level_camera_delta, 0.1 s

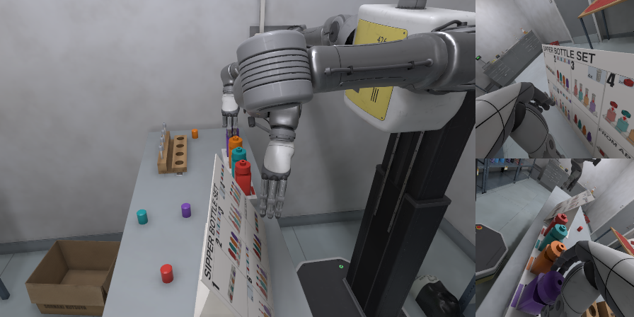R -17 550 1155, -1 100 2, -7 2 -100, 60, tips 12 13 134, 26 89 136, 7 89 135, -11 43 71. L 85 488 626, 0 100 0, 21 0 98, 104, tips 9 10 133, 25 -112 135, 6 -113 135, -11 -113 131. Base. Camera 696, 0 51 86, 100 -1 0

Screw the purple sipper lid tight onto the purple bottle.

R500498499499448498499t500501500i500499500m500499500r500500500 L500500500500500500500t500500500m500500500r500500500 B500500500
